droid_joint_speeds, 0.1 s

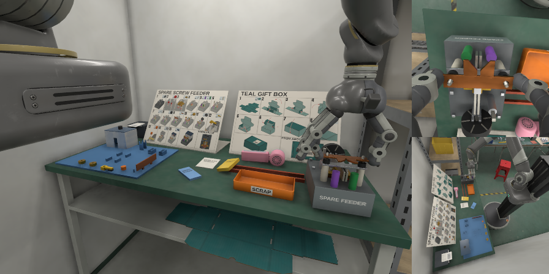R joints 64 51 26 91 -42 53 -135, 480 -428 945, -1 1 -100, -8 100 1, 91, tips 0 -61 176, 30 99 175, 0 54 178, -30 95 176. Torso joints 871. Base. Camera -99 -325 1130, 87 40 -27, 42 -91 -1

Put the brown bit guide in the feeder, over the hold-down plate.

[-0.01, 0.04, -0.02, 0.00, -0.01, -0.05, 0.03, 0.50, 0.000, 0.000, 0.000, 0.000, 0.000, 0.000, 0.000, 0.000, 0.000, 0.000, 0.000, 0.000, 0.000, 0.000, 0.000, 0.00]
